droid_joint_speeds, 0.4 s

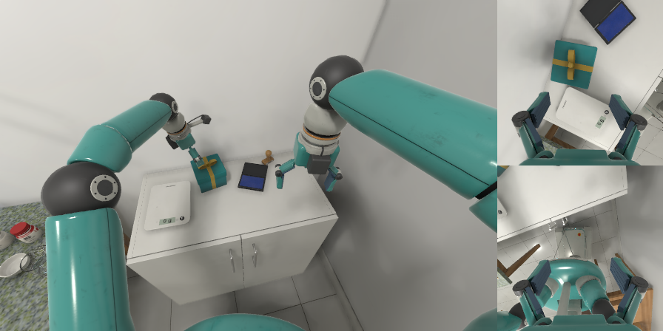R joints -30 18 83 -17 90 31, 427 -100 352, 0 0 -100, 0 -100 0, 96. L joints -1 41 59 -15 65 -51, 657 238 223, 27 -10 -96, -78 -60 -16, 96. Torso joints 521. Camera 141 5 700, 70 5 -71, 7 -100 0

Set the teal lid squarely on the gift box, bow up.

[0.00, -0.01, 0.01, 0.00, 0.00, 0.00, 0.00, -0.01, -0.05, 0.05, 0.00, 0.00, 0.01, 0.00, 0.000]
